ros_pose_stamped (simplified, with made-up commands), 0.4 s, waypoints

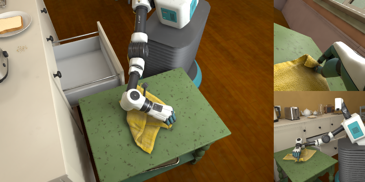R 629 238 565, -9 49 -87, -16 85 50, 0, tips 14 38 125, 16 55 126, 7 44 68, -10 41 61, -21 40 55. Camera 1096 311 1383, -53 -29 -80, -48 88 0
pose: {position: {x: 0.6293, y: 0.2384, z: 0.5645}, orientation: {x: 0.087, y: -0.962, z: -0.257, w: 0.023}}
gripper: {position: 0.0000}
thumb: {thumb_x: 0.0143, thumb_y: 0.0385, thumb_z: 0.1252}
index: {index_x: 0.0160, index_y: 0.0548, index_z: 0.1263}
middle: {middle_x: 0.0066, middle_y: 0.0437, middle_z: 0.0685}
ring: {ring_x: -0.0097, ring_y: 0.0411, ring_z: 0.0607}
little: {little_x: -0.0210, little_y: 0.0402, little_z: 0.0548}

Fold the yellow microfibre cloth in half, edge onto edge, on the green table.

pose: {position: {x: 0.6293, y: 0.2396, z: 0.5619}, orientation: {x: 0.084, y: -0.962, z: -0.259, w: 0.022}}
gripper: {position: 0.0003}
thumb: {thumb_x: 0.0153, thumb_y: 0.0405, thumb_z: 0.1237}
index: {index_x: 0.0165, index_y: 0.0518, index_z: 0.1253}
middle: {middle_x: 0.0066, middle_y: 0.0437, middle_z: 0.0694}
ring: {ring_x: -0.0098, ring_y: 0.0413, ring_z: 0.0610}
little: {little_x: -0.0209, little_y: 0.0402, little_z: 0.0557}
